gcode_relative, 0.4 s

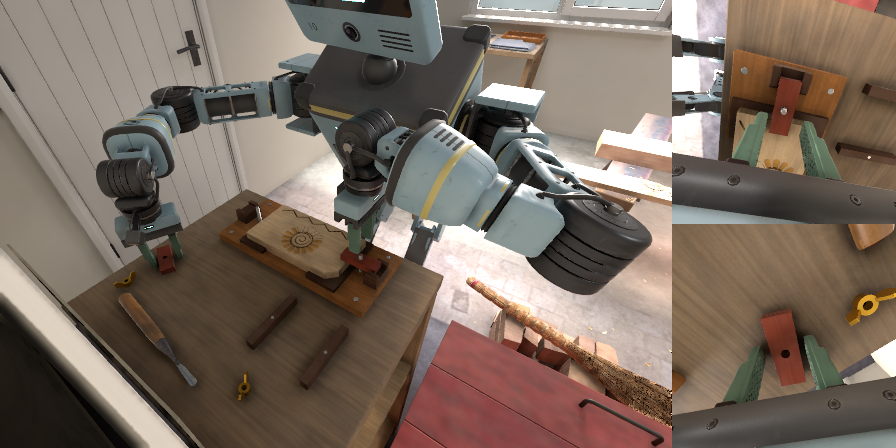R 576 -277 12, 0 -1 -100, 89 -45 0, 45. L 377 108 111, -1 0 -100, 100 0 -1, 37. Base. Camera 776 333 532, -62 -44 -64, -57 82 -2

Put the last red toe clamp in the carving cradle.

T1 G91 G1 X0.2 Y0.2 Z-0.3 A-0.2 B0.0 C0.0 S6.8
